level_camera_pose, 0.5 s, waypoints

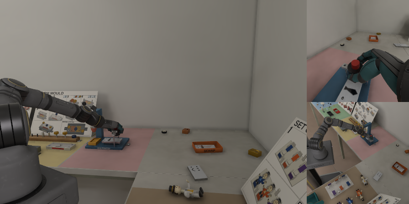R -209 355 1044, 8 72 69, 99 1 -12, 38, tips 13 14 105, 18 64 105, 4 65 105. Base. Camera 443, 0 19 98, 100 2 0
R448589511508572569599501488038t500500500i500500500m500500500 B500500500

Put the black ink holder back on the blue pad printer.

R448591511508571570599501488023t501517497i499490498m499493498
